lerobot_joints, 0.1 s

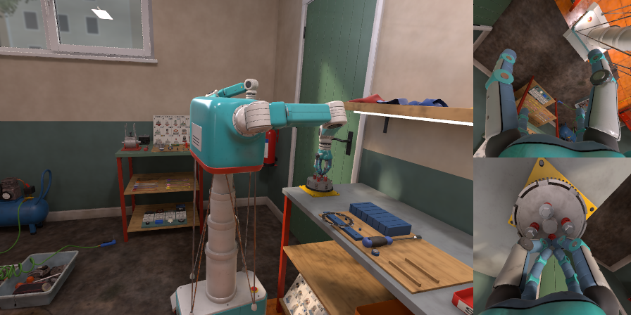R joints 92 27 -98 70 -77 68 165, 523 -83 96, -1 0 -100, 29 96 0, 8, tips 0 -10 122, 9 0 122, 0 11 122, -10 0 122. L joints 52 93 -20 129 -65 106 -34, 299 363 330, 0 0 -100, 0 -100 0, 126, tips 0 73 123, 73 0 123, 0 -73 123, -73 0 123. Torso joints 469. Base. Camera -366 -1096 482, 36 90 -24, 93 -36 3
{"right_j1.pos": 91.8, "right_j2.pos": 26.6, "right_j3.pos": -98.4, "right_j4.pos": 69.8, "right_j5.pos": -77.0, "right_j6.pos": 68.0, "right_j7.pos": 165.0, "right_grip.pos": 7, "right_thumb_x.pos": 0.0, "right_thumb_y.pos": -10.4, "right_thumb_z.pos": 121.8, "right_index_x.pos": 9.4, "right_index_y.pos": 0.0, "right_index_z.pos": 122.1, "right_middle_x.pos": 0.0, "right_middle_y.pos": 11.3, "right_middle_z.pos": 122.0, "right_ring_x.pos": -9.9, "right_ring_y.pos": 0.0, "right_ring_z.pos": 122.2, "left_j1.pos": 52.3, "left_j2.pos": 93.2, "left_j3.pos": -20.2, "left_j4.pos": 129.3, "left_j5.pos": -64.7, "left_j6.pos": 106.1, "left_j7.pos": -33.7, "left_grip.pos": 100, "left_thumb_x.pos": 0.0, "left_thumb_y.pos": 72.7, "left_thumb_z.pos": 123.1, "left_index_x.pos": 72.8, "left_index_y.pos": 0.0, "left_index_z.pos": 123.1, "left_middle_x.pos": 0.0, "left_middle_y.pos": -72.8, "left_middle_z.pos": 123.1, "left_ring_x.pos": -72.8, "left_ring_y.pos": 0.0, "left_ring_z.pos": 123.1, "t1.pos": 469.0, "forward.pos": 0.0, "left.pos": 0.0, "turn_left.pos": 0.0}

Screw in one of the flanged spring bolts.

{"right_j1.pos": 91.7, "right_j2.pos": 26.8, "right_j3.pos": -97.8, "right_j4.pos": 70.0, "right_j5.pos": -77.3, "right_j6.pos": 68.5, "right_j7.pos": 158.3, "right_grip.pos": 8, "right_thumb_x.pos": 0.0, "right_thumb_y.pos": -10.3, "right_thumb_z.pos": 121.2, "right_index_x.pos": 10.6, "right_index_y.pos": 0.0, "right_index_z.pos": 121.5, "right_middle_x.pos": 0.0, "right_middle_y.pos": 13.1, "right_middle_z.pos": 121.7, "right_ring_x.pos": -11.5, "right_ring_y.pos": 0.0, "right_ring_z.pos": 121.7, "left_j1.pos": 52.4, "left_j2.pos": 93.2, "left_j3.pos": -20.2, "left_j4.pos": 129.3, "left_j5.pos": -64.7, "left_j6.pos": 106.1, "left_j7.pos": -33.7, "left_grip.pos": 100, "left_thumb_x.pos": 0.0, "left_thumb_y.pos": 72.7, "left_thumb_z.pos": 123.1, "left_index_x.pos": 72.8, "left_index_y.pos": 0.0, "left_index_z.pos": 123.1, "left_middle_x.pos": 0.0, "left_middle_y.pos": -72.8, "left_middle_z.pos": 123.1, "left_ring_x.pos": -72.8, "left_ring_y.pos": 0.0, "left_ring_z.pos": 123.1, "t1.pos": 469.0, "forward.pos": 0.0, "left.pos": 0.0, "turn_left.pos": 0.0}
